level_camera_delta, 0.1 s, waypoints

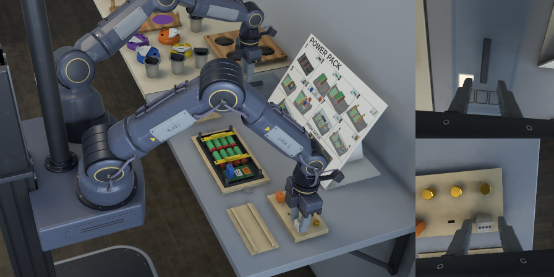R 260 1127 1061, 0 100 0, 36 0 -93, 38. L 154 1086 1711, 0 100 0, 36 0 -93, 36. Base. Camera 1169, 1 63 78, 100 -2 0

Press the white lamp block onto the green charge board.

R500499501500500500462 L499500501500501499500 B501499500
